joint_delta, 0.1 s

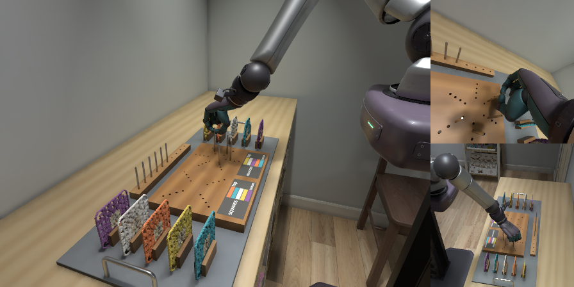R joints 47 58 38 116 36 -41 -51, 534 -127 98, 8 -4 -100, 90 -42 9, 0, tips 18 37 105, 20 52 107, 7 45 62, -10 43 56, -22 41 51. Torso joints 806. Base. Camera 277 588 421, 30 -85 -43, -94 -34 0

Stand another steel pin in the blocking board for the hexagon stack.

R497517496494487491507501t501503498i500497498m500500500r500500500l501499501 B500500500
